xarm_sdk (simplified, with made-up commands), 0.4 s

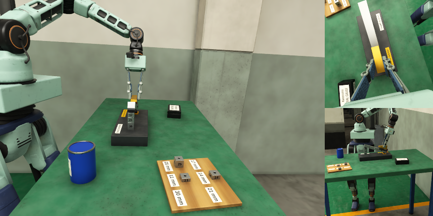R 384 281 128, 8 -33 -94, -97 -24 0, 25. Base. Camera 661 -578 343, -16 94 -29, 98 18 6
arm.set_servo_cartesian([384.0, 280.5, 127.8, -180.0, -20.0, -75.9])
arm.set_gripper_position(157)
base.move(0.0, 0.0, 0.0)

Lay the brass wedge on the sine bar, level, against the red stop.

arm.set_servo_cartesian([383.3, 284.7, 115.7, -180.0, -20.0, -75.9])
arm.set_gripper_position(97)
base.move(0.0, 0.1, 0.0)
